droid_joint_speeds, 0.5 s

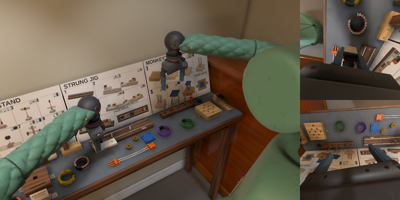R joints 82 61 -76 111 -92 98 -131, 723 -354 246, 0 0 -100, 0 100 0, 110. L joints 76 35 -86 103 -102 89 -32, 757 69 91, 0 1 -100, 98 -18 0, 35. Torso joints 696. Camera 25 376 871, 62 -52 -58, -65 -76 -2

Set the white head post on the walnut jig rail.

[0.00, 0.00, 0.00, 0.00, 0.00, 0.00, 0.00, 0.00, 0.07, -0.12, 0.01, -0.18, 0.05, 0.02, -0.06, 0.77, 0.000]
